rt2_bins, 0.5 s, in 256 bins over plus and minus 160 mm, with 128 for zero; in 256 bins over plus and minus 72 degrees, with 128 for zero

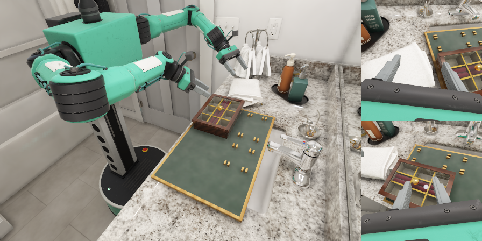R 542 59 185, 70 39 -60, 48 -87 0, 42. L 597 325 169, 74 -27 -62, -34 -94 0, 82. Base. Camera 822 -574 599, -43 65 -63, 86 50 -7

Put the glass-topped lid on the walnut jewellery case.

0 123 120 134 128 128 128 158 128 128 128 128 128 128 64 128 128 128
